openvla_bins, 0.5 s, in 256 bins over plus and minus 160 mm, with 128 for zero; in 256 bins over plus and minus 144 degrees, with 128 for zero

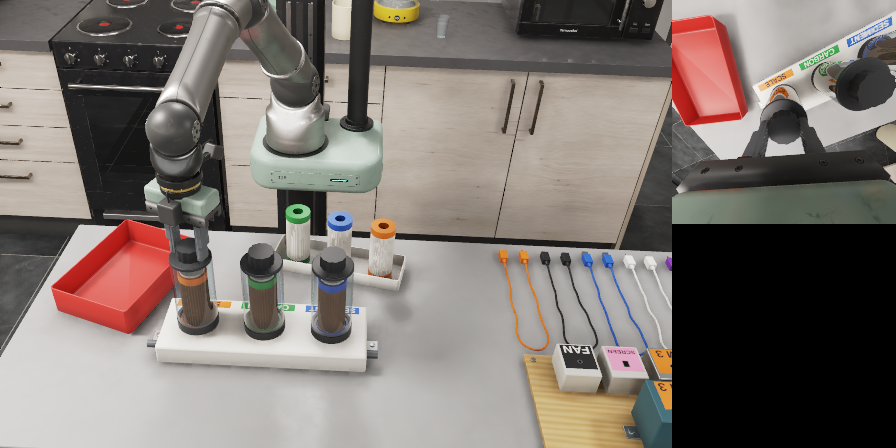R -244 41 1116, -3 81 59, 92 26 -31, 41. Base. Camera 911, 2 -81 -59

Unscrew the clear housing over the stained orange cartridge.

128 127 126 129 85 97 73 128 128 128
